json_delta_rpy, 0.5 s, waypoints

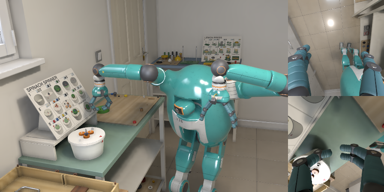R 383 -424 161, 3 -6 -100, -86 51 -6, 18, tips 0 -18 130, 12 17 130, -12 17 130. L 390 260 235, 0 0 -100, 0 -100 0, 126, tips 0 75 145, 12 -74 147, -12 -74 147. Base. Camera 1535 647 775, -78 -52 -33, -54 84 -5

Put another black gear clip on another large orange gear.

{"right": {"position": {"x": -177.7, "y": -93.1, "z": -34.3}, "rotation": {"roll": 1.3, "pitch": 1.6, "yaw": 7.2}, "thumb": {"thumb_x": 0.0, "thumb_y": -0.1, "thumb_z": -0.4}, "index": {"index_x": 0.0, "index_y": 0.6, "index_z": 0.0}, "middle": {"middle_x": 0.0, "middle_y": 0.1, "middle_z": -0.1}}, "left": {"position": {"x": -0.1, "y": 0.0, "z": -0.5}}}
